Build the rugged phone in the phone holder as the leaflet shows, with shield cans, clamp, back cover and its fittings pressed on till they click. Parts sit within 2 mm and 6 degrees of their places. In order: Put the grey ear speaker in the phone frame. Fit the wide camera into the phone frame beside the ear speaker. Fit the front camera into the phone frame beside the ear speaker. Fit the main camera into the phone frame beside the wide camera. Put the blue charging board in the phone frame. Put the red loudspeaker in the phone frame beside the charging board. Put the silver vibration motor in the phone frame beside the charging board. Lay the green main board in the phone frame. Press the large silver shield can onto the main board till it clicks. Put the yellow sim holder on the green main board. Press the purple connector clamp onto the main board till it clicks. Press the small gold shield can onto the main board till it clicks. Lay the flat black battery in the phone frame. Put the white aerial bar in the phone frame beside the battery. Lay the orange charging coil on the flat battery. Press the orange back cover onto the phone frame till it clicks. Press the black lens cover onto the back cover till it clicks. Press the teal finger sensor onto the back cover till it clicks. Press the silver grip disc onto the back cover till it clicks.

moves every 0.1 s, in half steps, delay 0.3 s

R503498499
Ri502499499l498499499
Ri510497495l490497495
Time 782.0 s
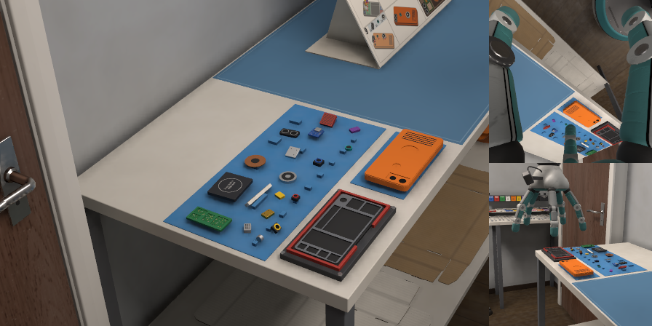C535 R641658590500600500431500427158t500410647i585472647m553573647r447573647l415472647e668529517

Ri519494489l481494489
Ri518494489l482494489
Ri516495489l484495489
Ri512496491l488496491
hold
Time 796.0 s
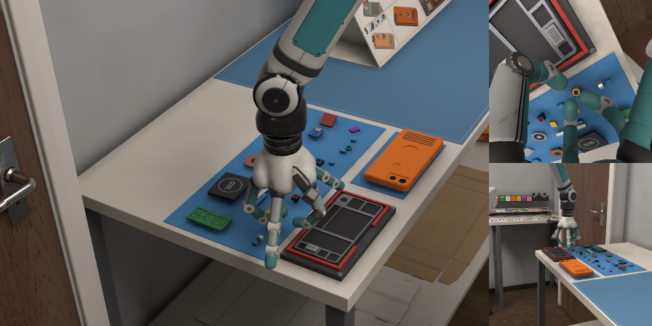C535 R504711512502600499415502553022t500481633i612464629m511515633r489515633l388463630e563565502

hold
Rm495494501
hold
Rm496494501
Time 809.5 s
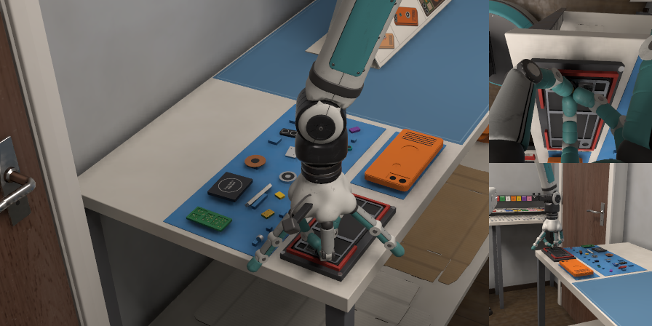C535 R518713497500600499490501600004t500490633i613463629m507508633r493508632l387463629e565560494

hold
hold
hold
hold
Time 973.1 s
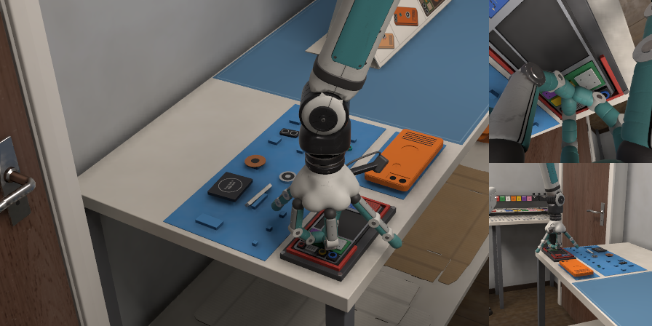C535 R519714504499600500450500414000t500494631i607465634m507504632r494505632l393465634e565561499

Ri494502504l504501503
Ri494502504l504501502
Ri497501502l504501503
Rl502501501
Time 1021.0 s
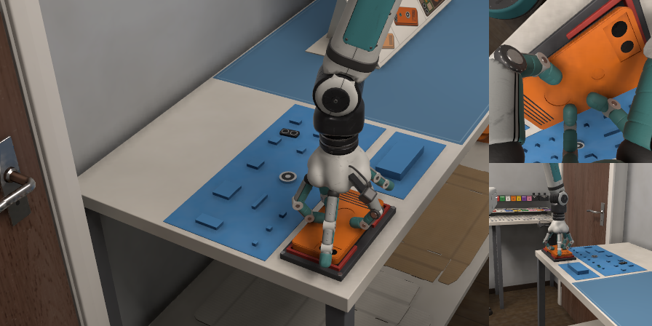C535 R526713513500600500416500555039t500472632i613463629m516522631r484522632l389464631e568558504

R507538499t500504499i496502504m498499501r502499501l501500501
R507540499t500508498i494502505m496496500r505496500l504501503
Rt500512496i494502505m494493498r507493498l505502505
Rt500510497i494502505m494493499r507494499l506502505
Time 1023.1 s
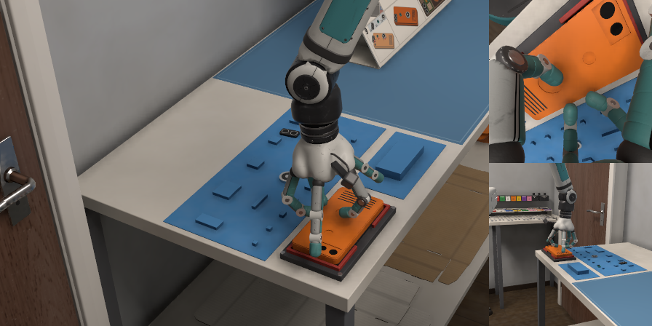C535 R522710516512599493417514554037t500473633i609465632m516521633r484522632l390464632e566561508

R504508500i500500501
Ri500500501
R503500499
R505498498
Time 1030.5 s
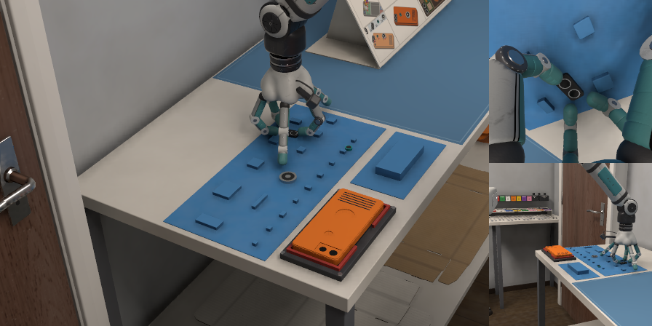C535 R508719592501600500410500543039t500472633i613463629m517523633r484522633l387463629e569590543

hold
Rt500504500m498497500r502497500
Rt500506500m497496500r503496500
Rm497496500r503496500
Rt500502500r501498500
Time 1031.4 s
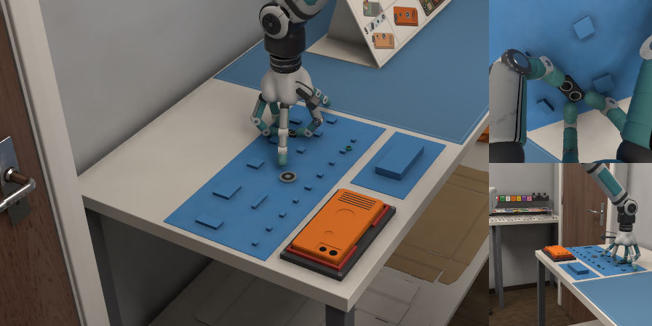C535 R508719592500600501410500543033t500476634i613463629m515520634r485520634l387463629e569590543

R502480495
R505474485
R506474468
R510474450499502502500
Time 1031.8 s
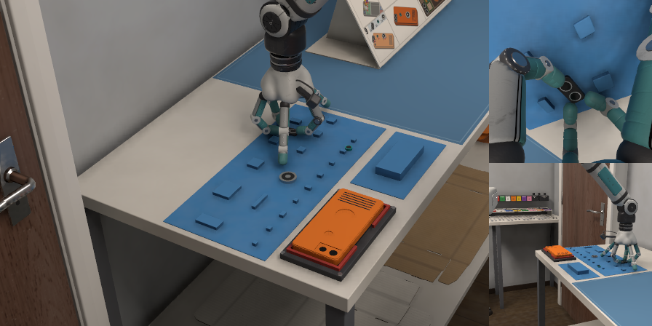C535 R508717592500600501410500543033t500476632i610464632m515520632r485520632l391464632e570589543

R513478429
R513480414498504499500
R516482402
R517484389500504500500
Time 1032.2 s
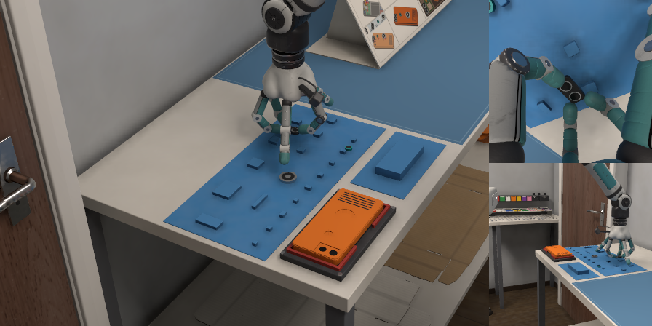C535 R509712583500600500410499544033t500476632i609465633m515520632r485520632l390464632e570581540

R519488381500506500500
R521490376
R520492373498504499500
R520494373498506499500
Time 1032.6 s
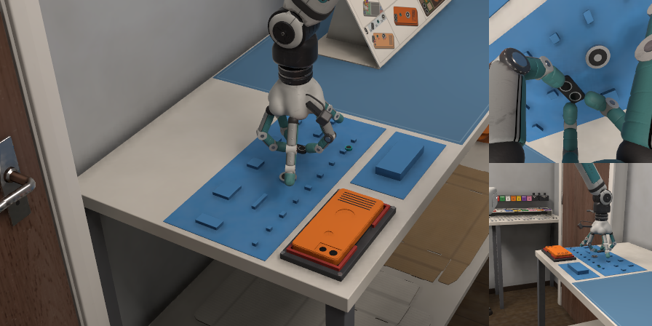C535 R512709560500600501412500547033t500476632i609465633m515520632r485520632l390464632e569569529

R521496378
R519498381497504501500
R518498387497504501500
R517500396498504499500
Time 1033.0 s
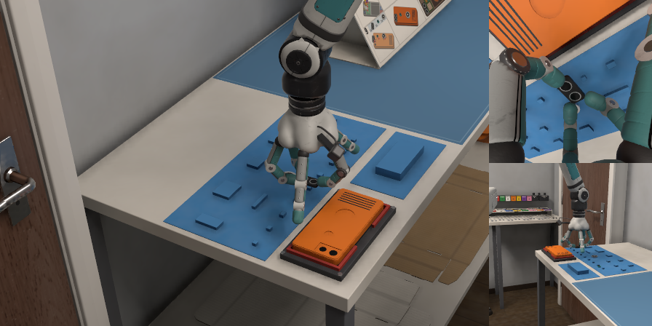C535 R515708532500600501414500550033t500476632i609465633m515520632r485520632l390464632e569561515

R515502410500504500500
R512504424
R510504443498502499500
R508506462
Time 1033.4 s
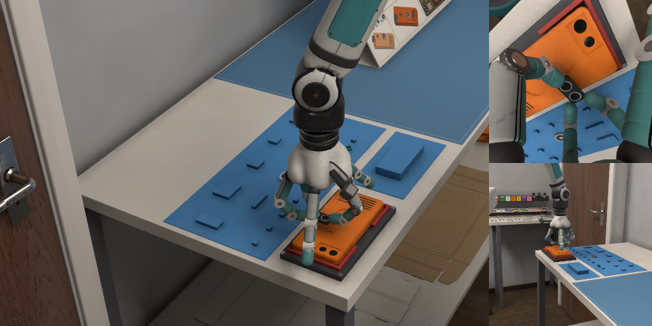C535 R518708507500600500415500553033t500476632i609465633m515520632r485520632l390464632e568557502

R507504479
hold
R503498499499500502500
hold
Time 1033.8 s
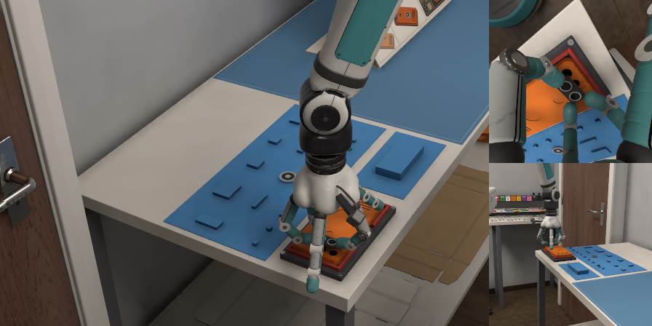C535 R520710496501600500416501554033t500476632i609465633m515520632r485520632l390464632e567557494

hold
R503504499498502499500
R503510499499502497500
R503510499
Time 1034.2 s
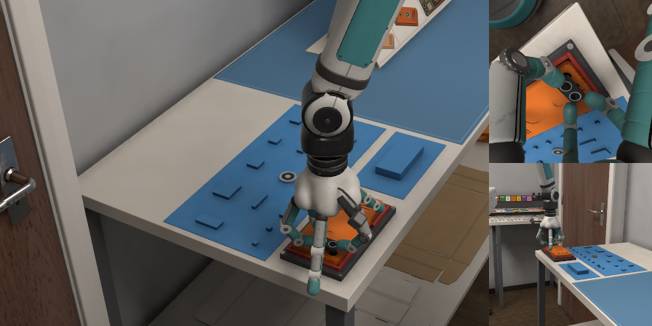C535 R520710496500600500416500554033t500476632i609465633m515520632r485520632l390464632e567557494

R501506498
hold
hold
R502498501
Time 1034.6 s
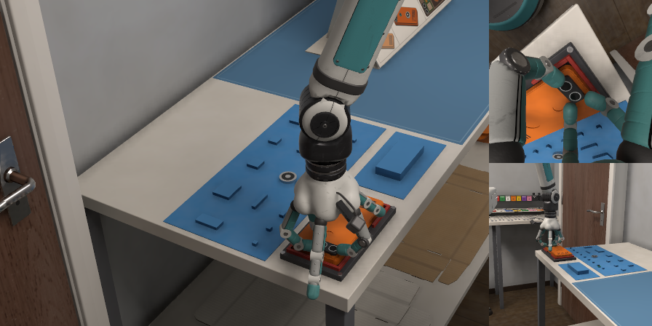C535 R520712495502600499416502555033t500476632i609465633m515520632r485520632l390464632e566558494

hold
Rl501500501
Rt500501500m499500500r501500500l501500500
Rt500499500m500501500r500501500l499500500
Rm501501500r499501500l499500499
Rt500498500
Rt500496500i502499498m502502500r498502500l497499498
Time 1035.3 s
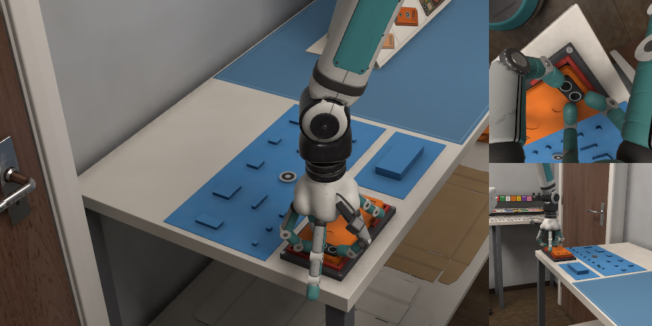C535 R520712495501600499416502555033t500476633i609465633m515520632r485520632l392465634e566559494

Ri503499497l497499497
hold
Ri503499497l498499498
R504494500i504499496
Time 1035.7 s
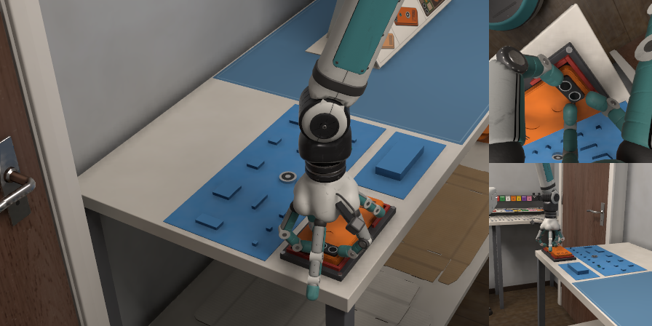C535 R520712495501600499416502555038t500473633i610464632m516522632r484522632l389464631e566559494

R503492499
R502490501
R502490501
hold
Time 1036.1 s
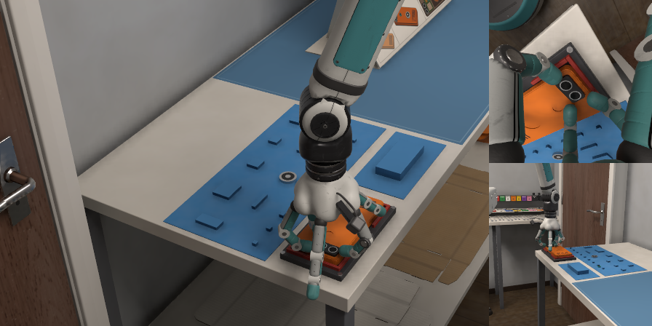C535 R520712495501600499416502555041t500471632i610464632m517523632r483523632l389464631e566559494

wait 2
Rt500504500i503499497m498497500r502498500
Rt500505500m497496500r503496500
R504498500t500505500
Rt500504500m497496500r503496500
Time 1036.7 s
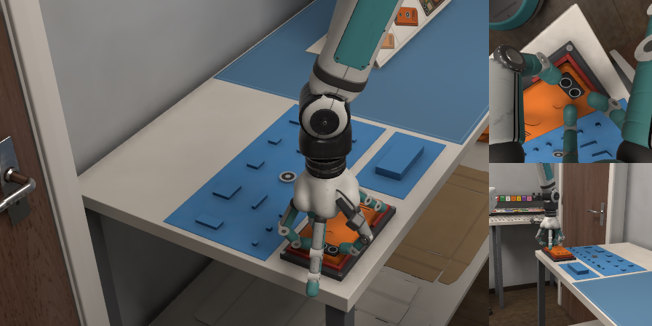C535 R520711495501600499416502555041t500471632i610464632m517523632r483523632l388463630e567558494

Rt500504500m497496500r503496500
R504498500501500503500t500504500m497496500r503496500
Rt500504500m497496500r503496500
Rt500504500m497496500r503496500
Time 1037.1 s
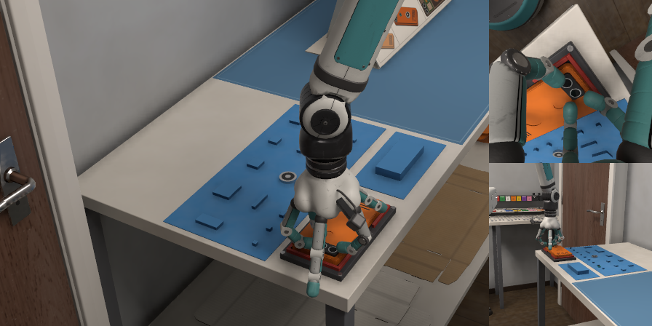C535 R520711495501600499416502555030t500477632i610464631m514519633r486519632l388463630e567558494

Rt500504500m497496500r503496500
R504500500t500504500m497496500r503496500
R504506500t500505500m497496500r503496500
R504512500t500505500m497496500r503496500
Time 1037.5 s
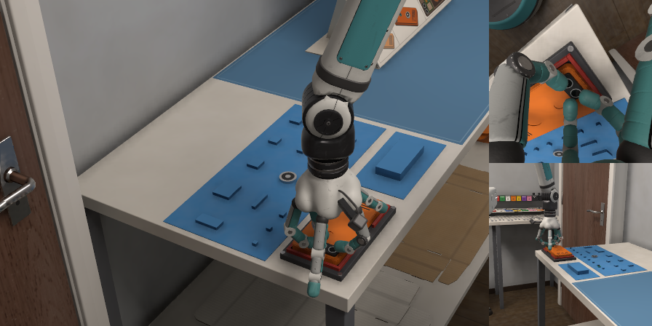C535 R520711495500600500416500555019t500482632i611464631m510514633r489514633l388463630e567557493

R503514499t500505500m497496500r503496500
R504520500t500504500m497496500r503496500
R507524499t500504501m497497501r504497501
R510530498t500503501m496497502r504498501
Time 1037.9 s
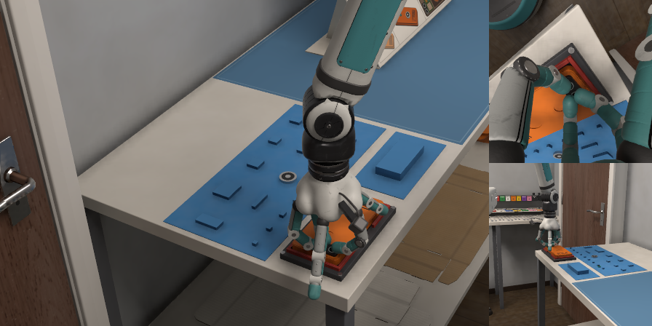C535 R520712495500600500416500555007t500488632i611464631m507509632r492509632l388463630e566558493

R511534496t500503502m496498503r504499502
R512536497m496498504r505499503
hold
R512538497r506498503
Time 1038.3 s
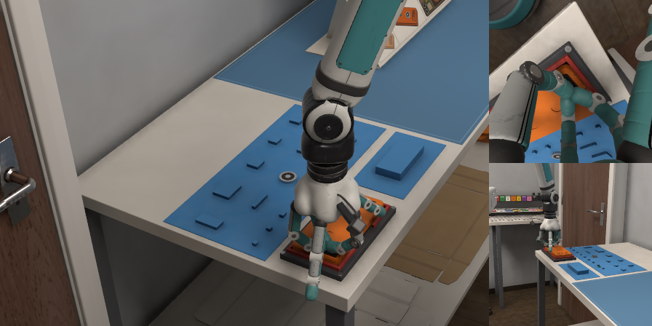C535 R520713496499600500416499555000t500493631i611464631m506505631r492505631l388463630e565559494

Rt500504498i501499498m496498498r505499498
Rt500511491i499500501m492493492r509494492l503501502
R512534497t500514488m490490489r510491489l504501504
R512508499t500508493i501500499m493494494r508494494l501501501
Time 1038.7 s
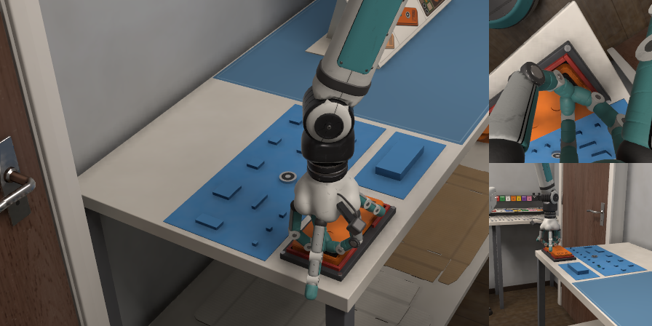C535 R519712496499600500416499555000t500493632i611464631m506504633r493504632l388463630e566559494

R510482502t500497500i502499498m499502500r502502500l497499497
R509474513t500490502i504499496m503507502r498508502l496499496
R508476530500502500500t500491502i504499496m503508502r498508502
R513486554r498506502
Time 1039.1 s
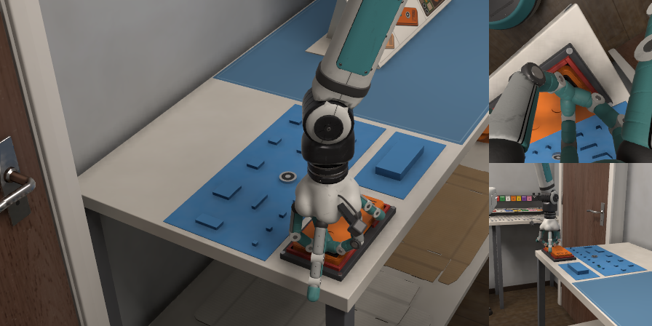C535 R520713495500600500416500555000t500495630i609464633m505504630r494504630l391465633e566559493

R515490577499502502500i503499497
R520492597499504502500i502499498
R524496612500504500500
R525498623501504498500i504499496
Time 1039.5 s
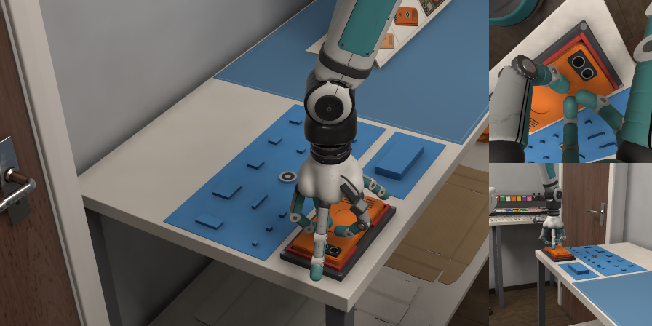C535 R522709504500600500417500556013t500485632i609465632m508512632r492512632l388464630e569556497

R526500631503506499500
R525502632502506501500
R526504631502504501500
R526506626502504501500
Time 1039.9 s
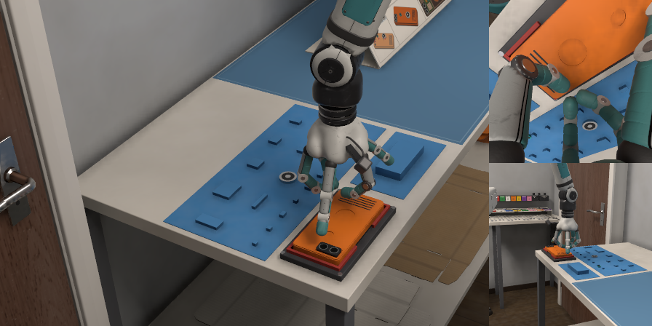C535 R527708530500600499419501558014t500485632i609464632m509512632r491512632l388464629e572555512

R524510616503504499500
R520512601501504498500
R517516584500504500500
R515518559
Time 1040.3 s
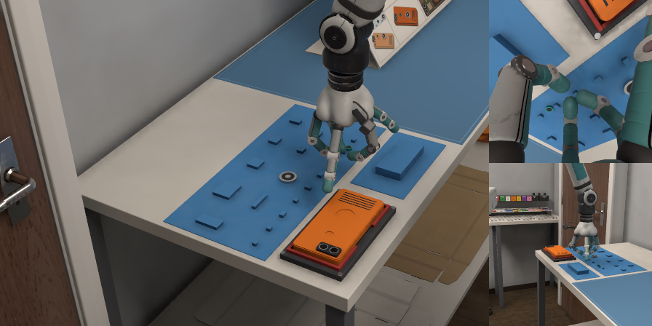C535 R533709558500600499421500561014t500485632i610465632m509512632r491512632l388464629e577559528

R509518537
R505512518
hold
hold
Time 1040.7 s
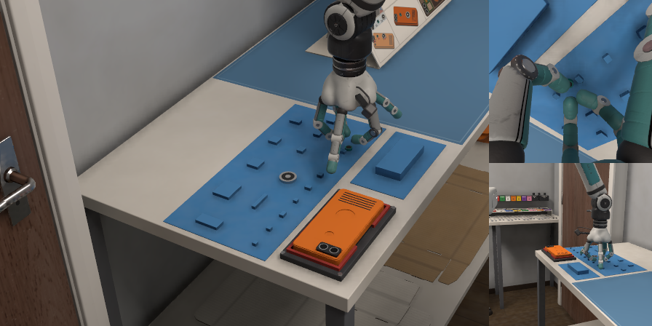C535 R536713574500600499422501563014t500485632i610465632m509512632r491512632l388464629e579565539

hold
R503504499498502504500
R503510499495502506500
R502512501495500506500
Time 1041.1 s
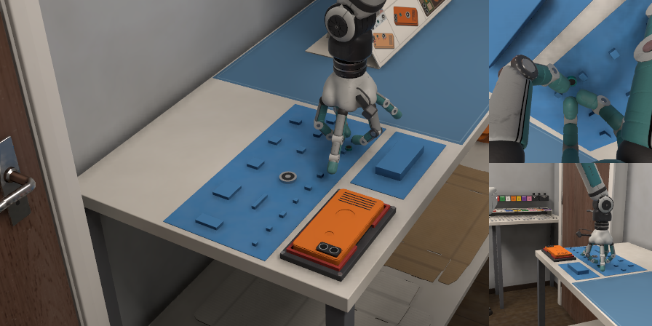C535 R536715576500600499422501563014t500485632i610465632m509512632r491512632l388464629e579567540

R502512501
R503510499
R503508499
hold
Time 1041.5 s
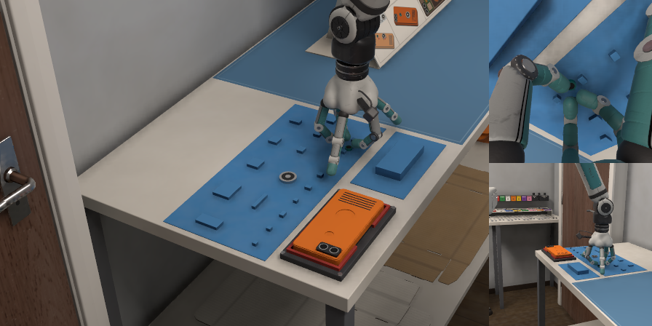C535 R536717576497600497423499563014t500485632i610465632m509512632r491512632l388464629e579568541

R502500501
R502498501500500500500
hold
Rt500502500i503499497m499499500r501499500
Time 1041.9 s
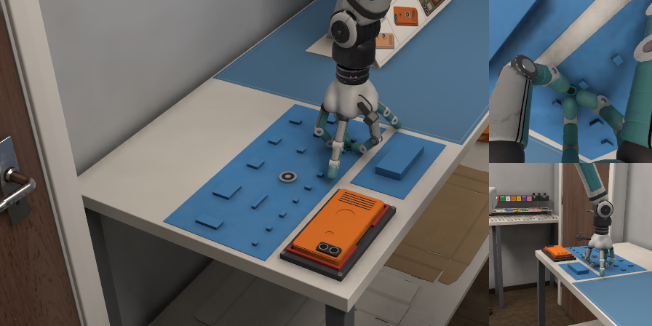C535 R536719576497600497423499563014t500485632i610465632m509512632r491512632l388464629e579569542

Rt500505500m497496500r503496500
hold
Rt500505500m497496500r503496500
Rt500501499m499499499r501499499
Ri502499498m499499498l502501502
Ri501499499l503501503
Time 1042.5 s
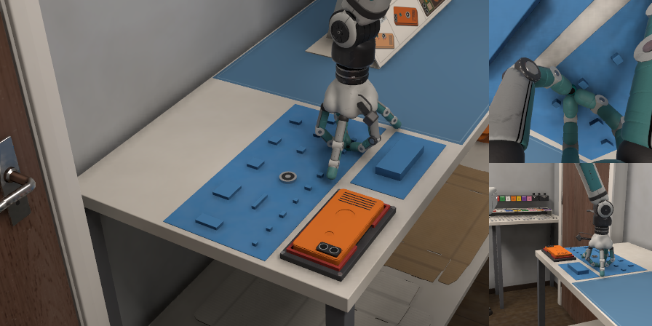C535 R536719576497600497423500563008t500488633i610465632m507510633r493510633l388464629e579569542

R503492499i501500499l504501504
R503484499
R501474489500502500500
R496470474i501500499l500500499
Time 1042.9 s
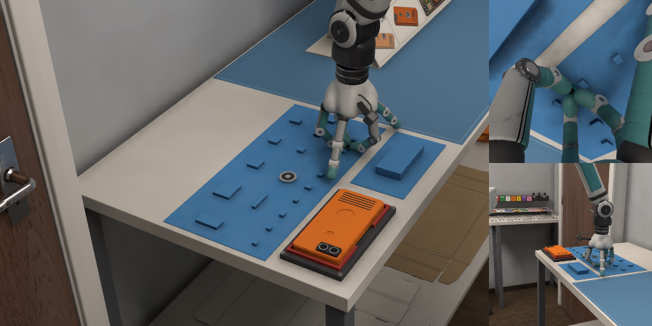C535 R536719576497600497423500563008t500488633i609464632m507510633r493510633l389464631e579569542

R493470453500504500500
R489474431500506500500i502499498l499500499
R486478415500506500500l501500501
R483480402500508500500
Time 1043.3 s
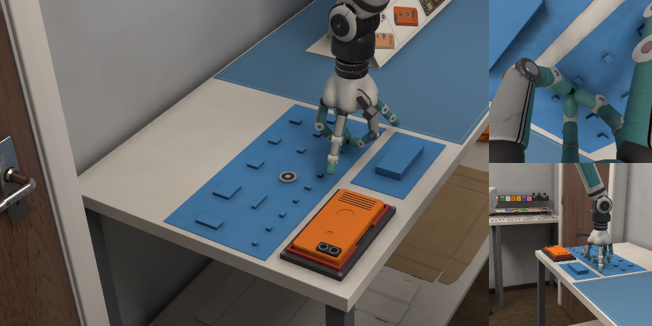C535 R535714573497600497423500564008t500488633i608465634m507510633r493510633l392465633e579565539

R481484392500510500500
R479488387499510502500
R478492384499510502500
R478494384499510502500
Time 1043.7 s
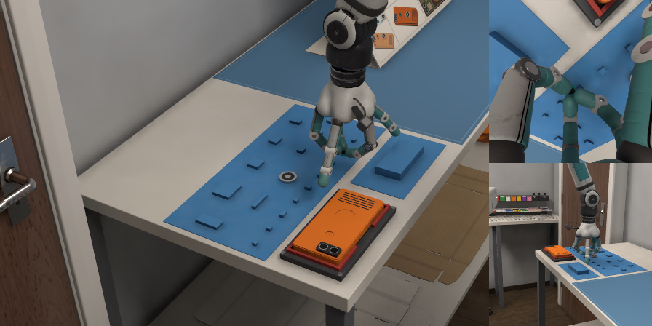C535 R532709555497600497427500568008t500488633i607465635m507510633r493510633l392465633e577558529

R480498390498508499500
R483500398498508499500
R486502410499508502500
R489504427499506502500
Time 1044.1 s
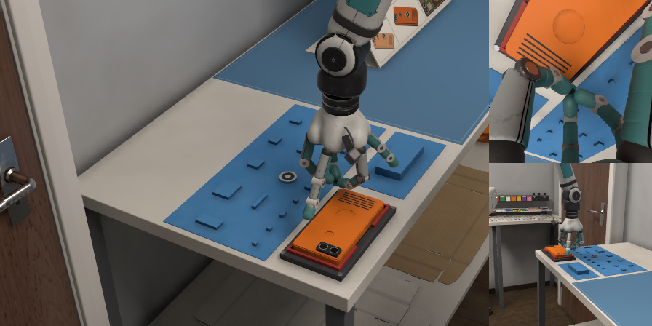C535 R526708529496600498432499574008t500488633i607465635m507510633r493510633l393465634e573555514

R493506448
R495508467500502500500
R499504484
hold
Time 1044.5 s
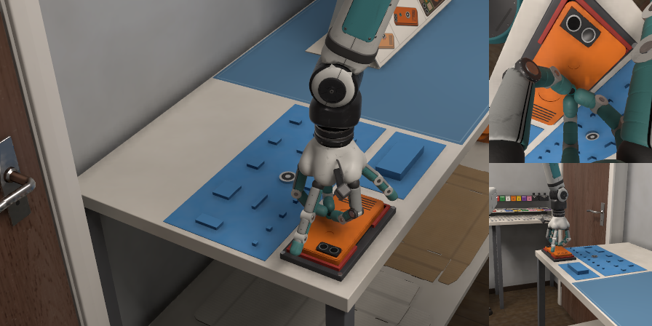C535 R522708509496600499437499577008t500488633i607465635m507510633r493510633l393465634e570555502

R502498501497500501500
hold
hold
R504502500501500498500
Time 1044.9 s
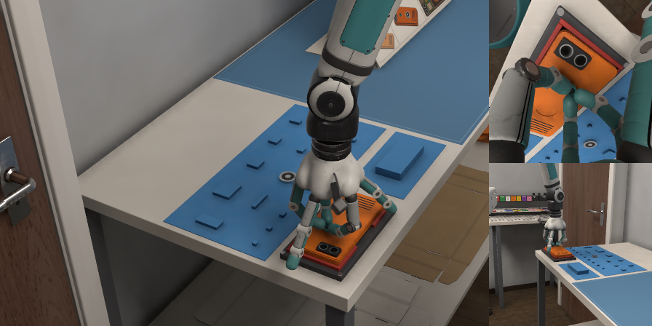C535 R521710505496600499437499578008t500488633i607465635m507510633r493510633l393465634e569556500

R507506499502500496500
R507508499
R504506500
hold
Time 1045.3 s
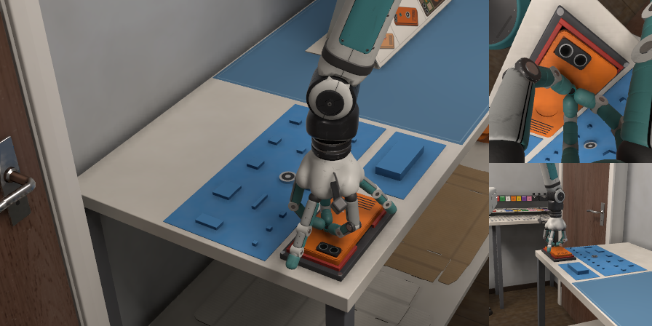C535 R521710505497600498437499578008t500488633i607465635m507510633r493510633l393465634e568556500

R502500501
hold
hold
Ri502499498m499500500
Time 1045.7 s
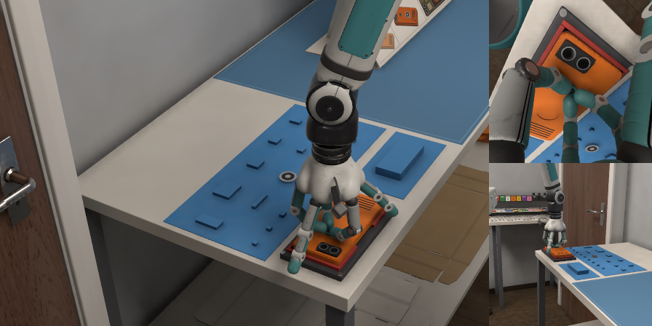C535 R521712505498600499437500578008t500488633i607465635m507510633r493510633l393465634e567557500

Ri501500499m499500500
Rt500499500i501500500m500501500r500501500
Ri501500499m501501500r499501500
Rt500498500
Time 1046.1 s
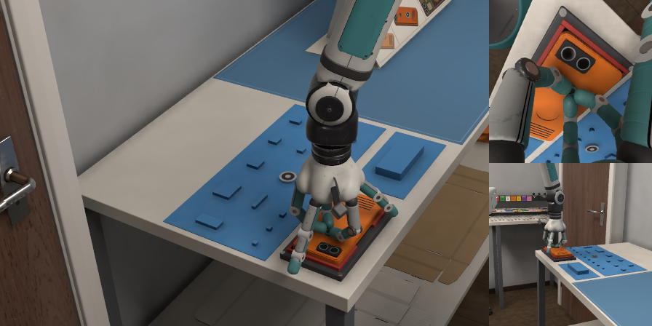C535 R521712505498600499437500578008t500488633i607465635m507510633r493510633l393465634e567558500

Rt500497500i504499497m502502500r499502500l497499498
Ri505498496l496499497
Rl496499496
Ri503499497
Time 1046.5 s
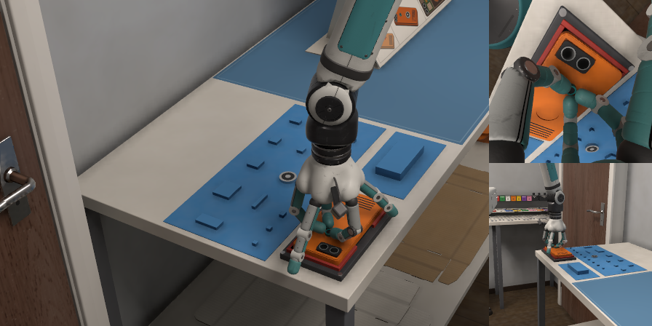C535 R521712505498600499437500578011t500487633i607466635m508511633r492511633l393465634e567558500

R503494499l498500498
R503490499l498499498
R504490500i503499497l498499498
R504492502l497499497
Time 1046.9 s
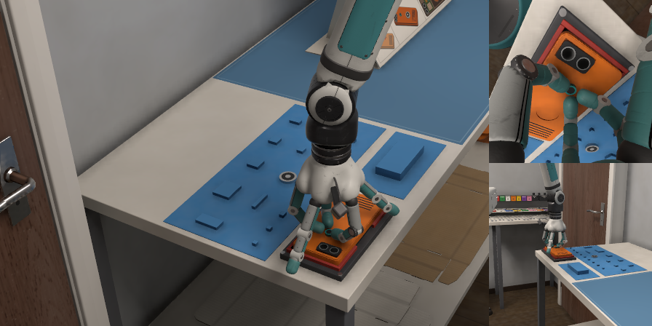C535 R521712505498600499437500578014t500485633i611464631m509513633r491512633l391465633e567558500

Rl496499496
hold
R503498499
Rl498499498
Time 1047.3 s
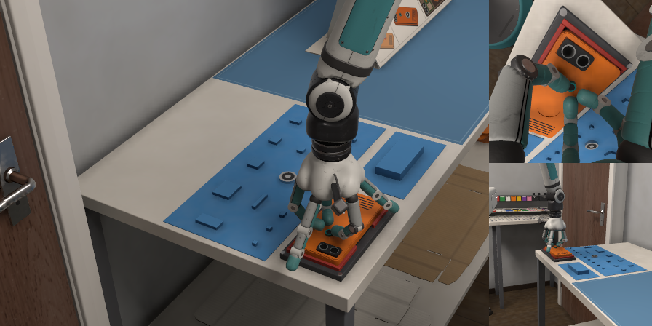C535 R521710505498600499437500578014t500485633i611464631m509513633r491512633l391464633e568556500

Rt500502500i501499499m498498500r501498500l497499497
R504498500501500498500t500505500m497495500r503495500
R504500500t500505500
R503500499503500499500t500505499i501500499m496495499r503495499
R503502499503500497500t500505500m496495500r504495500
R503506499t500505500m495495501r505495501
R503512499t500501500m497498499r503499499
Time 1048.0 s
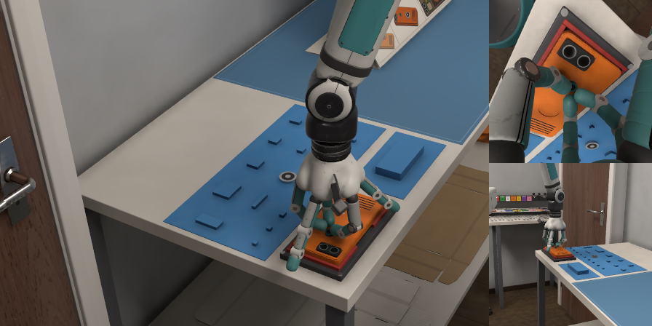C535 R522710505499600499437500578007t500489633i612463630m507509634r493509633l391464633e568557500

R504516500t500506495i500500499m494495494r506495494l498499498
R507524499t500503497i495502504m496498497r505498497l503501502
R508526497t500503499
R508530497t500509494i499500501m492493495r509494495
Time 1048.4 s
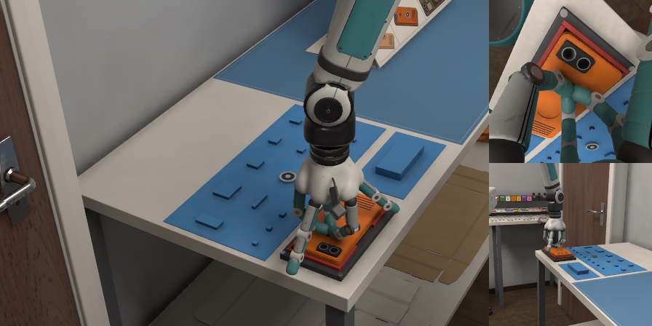C535 R521711505500600500437500578000t500493633i611464631m506505635r493504634l391464633e567558499

R508534497t500515488i501499499m488488489r513489489l499500499
R511536496t500518484i500500499m486485485r515486485l499500500
R511536496i497501502l501500500
Ri494502504l501500501
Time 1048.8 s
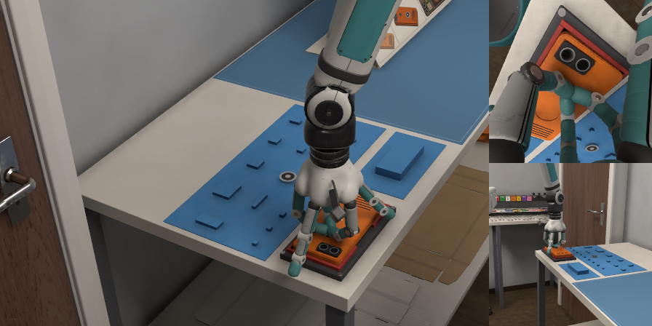C535 R521713505499600501438499578000t500494631i603467638m506504631r493503631l397466638e566559499

Ri494502504r515487486l503501502
Ri494502504l505502503
R511530496t500517485i495502503m487486486r514486486l504501502
R510508498t500509491i501500499m492492492r509493492l498499499
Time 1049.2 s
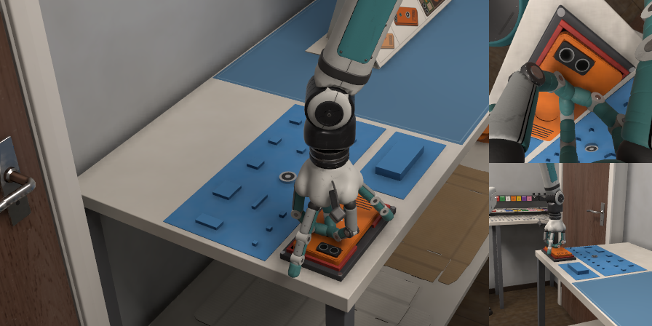C535 R521713505499600501437499578000t500495630i602467638m506504631r493503631l399467639e566559499

R509484500t500494499i511497492m501505499r499506499l489496492
R503476512498504499500t500483503i515495488m508514502r493515502l486496489
R495476531499508502500t500483503i514495489m508514501r493515501l490497491
R486486555500514500500t500487502i507497494m507512502r494512502l492498493
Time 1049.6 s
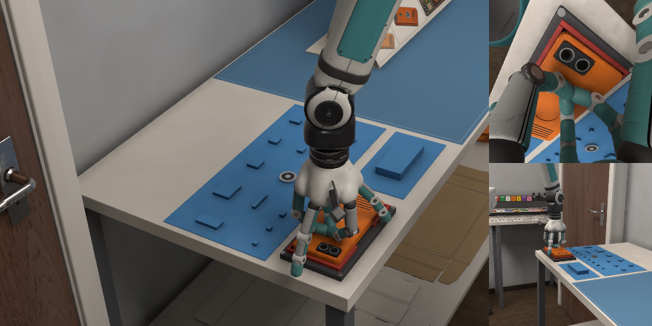C535 R521712505500600501437499578000t500495631i596469642m505504631r493503631l402468641e566559499

R477490575500518500500i504499497
R473496593500522500500l496499496
R469500602500524500500l498499498
R467502606500526500500
